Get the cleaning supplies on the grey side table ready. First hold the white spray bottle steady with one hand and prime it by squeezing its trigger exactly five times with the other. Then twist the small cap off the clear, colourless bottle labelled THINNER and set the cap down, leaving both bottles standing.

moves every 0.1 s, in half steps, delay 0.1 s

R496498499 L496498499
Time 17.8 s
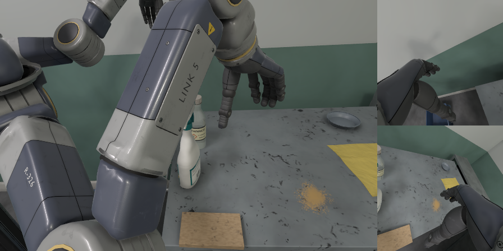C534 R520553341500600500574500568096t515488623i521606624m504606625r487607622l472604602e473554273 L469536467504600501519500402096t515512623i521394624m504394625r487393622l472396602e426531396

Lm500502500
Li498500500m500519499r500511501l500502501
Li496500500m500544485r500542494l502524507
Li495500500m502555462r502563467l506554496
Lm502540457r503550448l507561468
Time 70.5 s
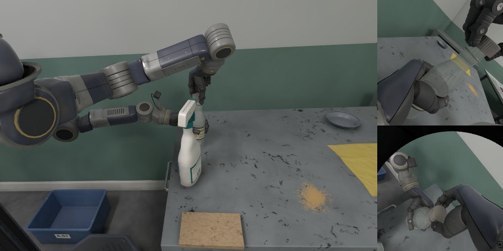C534 R501585421498600501465498594030t514521624i524567625m506566625r490543555l478542550e443555398 L504617418563526427424500435028t516478623i521436624m504435624r487431621l472419610e375611423

R497454506498506500500e493448509 Lt500501500i500498500m500497500r500497500l500497500
R496458514500514500500e483446510 Lt500501500i500497500m500496500r500496500l501499500
R495478524500526500500t503527492e470458510 Lt500505500i500490500m500489500r500493500l501496500
R496494530500534498500e462480509 Lt500517501i500478501m500483501r500484500l500489498
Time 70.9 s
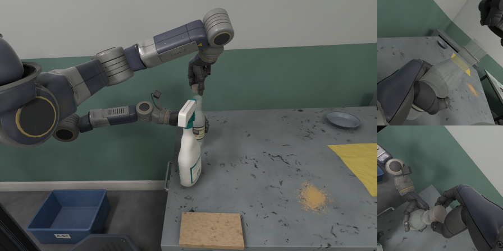C534 R501576424498600501476499597030t514521624i524567625m506566625r490543555l478542551e439544401 L504617418563525427424500435038t516483623i521430624m504430624r487426621l473415610e375610423

R496500532500538498500e457496508 Lt500527500i500470500m500477501r500478501l500484495
R496500534500538500500e461502507 Lt500523500i500479501m500477501r500481500l499485494e501498508
R496500534500536500500e461504505 Lt500517498i500489500m500484500r500488500l499490495
R496500534498536498500 Lt500509497i500497500r500493500l500496498
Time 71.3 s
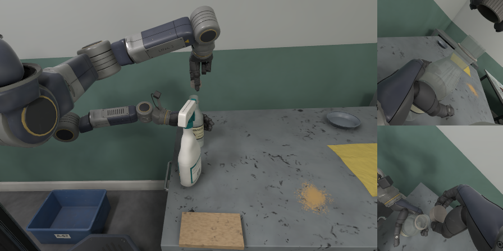C534 R500576432499600501504499600030t514521624i524567625m506566625r490543555l478542551e430544402 L504617418563525427424500435094t515511623i521401626m504402626r487403621l472398604e375611424

R494500531498538498500 Ll500501500
R494498531500538498500e468522500 Ll500502501
R496500534500536500500 Lt500499500
R496500534500536500500 L491500505t500497501
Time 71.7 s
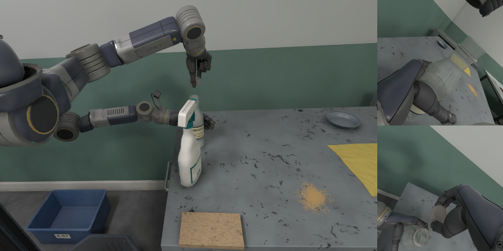C534 R500576438500600501529500596030t514521624i524567625m506566625r490543555l478542551e422547402 L504617418563525427424500435096t515515621i521400625m504400625r487399622l472399604e375610424

R496500532500538498500 L477498523t500494502
R496500532500538498500 L460492545t500495502
R494500533500536500500 L444490561t500495502
R494504533500536500500 L431490566
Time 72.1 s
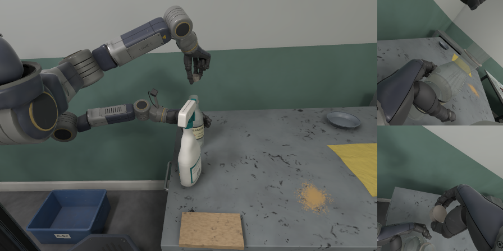C534 R499577446500600500554500584030t514521624i524567625m506566625r490543555l478542551e417550402 L498616425563525427424500435095t515510623i521400625m504400625r487399622l472399604e369612424

R496516532500538498500 L422486560502498500500
R496530528500538498500 L413482549502494502500
R497544526500538500500e491526495 L406478540501492504500
R497556524500538500500e495530493 L403478532503492504500
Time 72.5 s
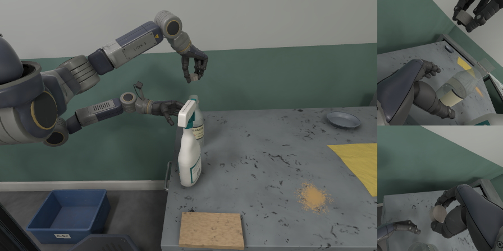C534 R498582453500600500576500565030t514521624i524567625m506566625r490543555l478542551e414555401 L480613438565527429427500432092t515507624i521400625m504400625r487399622l472399604e358615417

R497562524500536500500e501534492 L403476530504492503500
R497568524502536500500e507534493 L404476528504494503500
R499576522502536500500 L404478528504494503500
R500586518500530500500 L406478528504492503500
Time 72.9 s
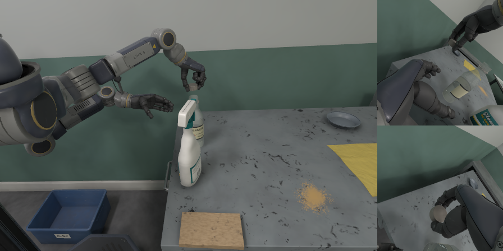C534 R498596459500600500591500542030t514521624i524567625m506566625r490543555l478542551e415563399 L459609445569530434431500428092t515507624i521400625m504400625r487399622l472399604e351617406

R499596510500520500500 L410478527503492504500
R499602504502510500500 L420480524501494504500
R498600500t504527492e512540483 L433482519502496502500
R500592498e512532485 L452488512502496500500
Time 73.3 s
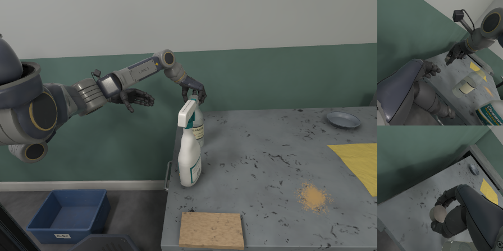C534 R498620461500600500595500531030t515521624i524567625m506566625r490543555l478542551e418572396 L439604452572534440436500423092t515507624i521400625m504400625r487399622l472399604e349616399

R501580496e516528488 L477494503
R501564496t502527492
R500546498
R500528498 L500498498
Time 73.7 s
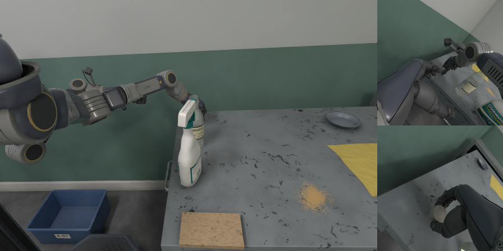C534 R498634461500600500595500531030t516521624i524567625m506566625r490543555l478542551e421578393 L436604453573534441437500422092t515507624i521400625m504400625r487399622l472399604e349616398

R498512498 L500498498
Rt502529491i498485495
Rt502532489i498483494m499485493
Rt503536487i497481493m499483492
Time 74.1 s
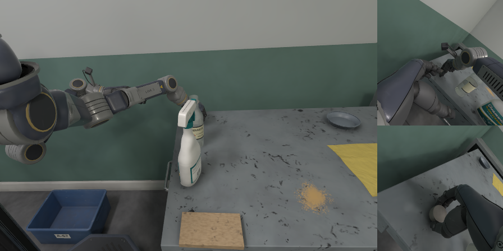C534 R498636461500600500595500531030t516521624i524567625m506565625r490543555l478542551e422578393 L436604453573534441437500423092t515507624i521400625m504400625r487399622l472399604e349616398

Rt503538486i497480493m499482492
R499502496t502531490i498484495m500486494
Rt501512497i499494498m500495498
Rt500499500i500501500m500501500
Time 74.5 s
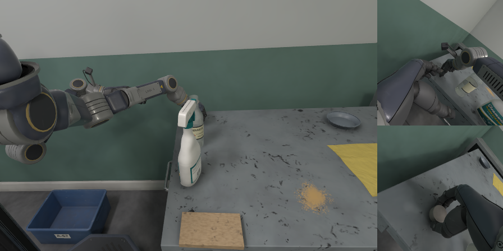C534 R498636461500600500595500531030t516521624i525566625m506565625r490543555l478542551e422578393 L436604453573534441437500423092t515507624i521400625m504400625r487399622l472399604e349616398

Rt500498500i500502500m500502500
Rt500497500i500503500m500503500
Rt500496500i500504500m500504500
Rt500490500i500513500m500513500r500499502l500500502
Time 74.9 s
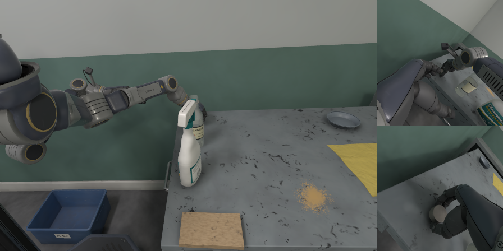C534 R498636461500600500595500531035t516519624i525569625m506568625r490543555l478542551e422578393 L436604453573534441437500423092t515507624i521400625m504400625r487399622l472399604e349616398

Rt500486500i500518500m500514500r500498506l501498505
Rt499487500i499517500m500512501r500498504l501497506
Ri498512499m500508500r500498506l501499503
R499498496t500501500r500499505l500500502
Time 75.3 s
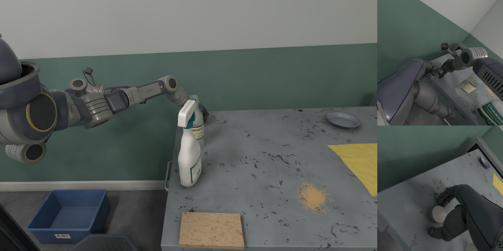C534 R498636461500600500595500531064t515505624i524587625m506581625r490541560l478540556e421578393 L436604453573534441437500423092t515507624i521400625m504400625r487399622l472399604e349616398

R500480498t500505500i500497500m500506500l500500502
R498454498500500500500i501494501m500503501
R491428495503500494500t500503500i501494501m500499501r500500501
R479416491504500486500t500502500m500497500r500500501l501500501e449490501
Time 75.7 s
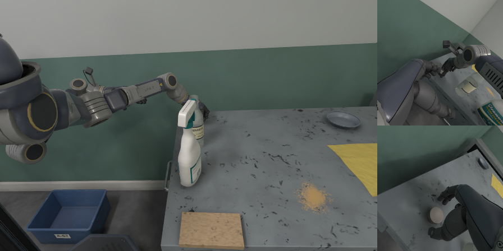C534 R497628461502600501595498530062t515509624i524585625m506587625r490540565l478540558e418577393 L436604453573534440437500423092t515507624i521400625m504400625r487399622l472399604e349616398

R467412490504500482500i500498500m500497500
R459414487504500482500
R459420487504500484500l500499501
R461426487506500485500
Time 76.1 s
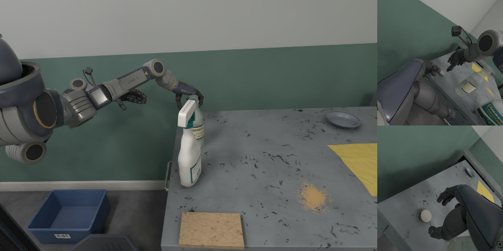C534 R491612459513599504594486530059t515510624i524583625m506584625r490540566l479540559e405577391 L436604453573534440437500423092t515507624i521400625m504400625r487399622l472399604e349616398

R467442488506500485500e460504485
R475458489504500484500e470506486
R487478492
R497492496501500496500
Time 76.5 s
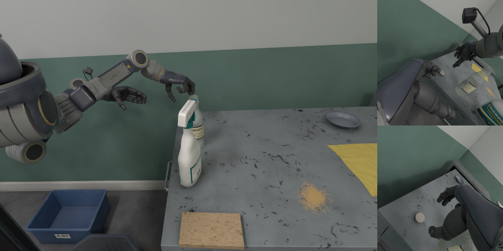C534 R485600458524597508592475530058t515510624i524583625m506584625r490540566l478539560e398578388 L436604453573534440437500423092t515507624i521400625m504400625r487399622l472399604e349616398

hold
R500500498
hold
hold
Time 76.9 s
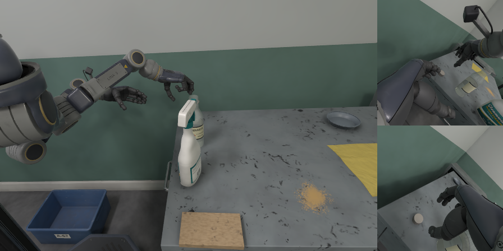C534 R485600457525597508592474530058t515510624i524583625m506584625r490540566l478539560e398578388 L436604453573534441437500423092t515507624i521400625m504400625r487399622l472399604e349616398

hold
hold
hold
hold
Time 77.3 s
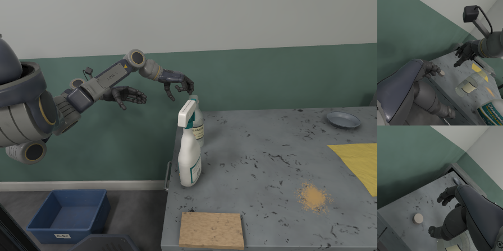C534 R485600458525597508592474530058t515510624i524583625m506584625r490540566l478539560e398578388 L436604453573534441437500423092t515507624i521400625m504400625r487399622l472399604e349616398

hold
hold
hold
hold
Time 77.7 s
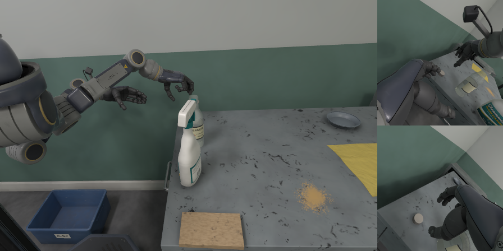C534 R485600458525597508592474530058t515510624i524583625m506584625r490540566l478539560e398578388 L436604453573534441437500423092t515507624i521400625m504400625r487399622l472399604e349616398

done
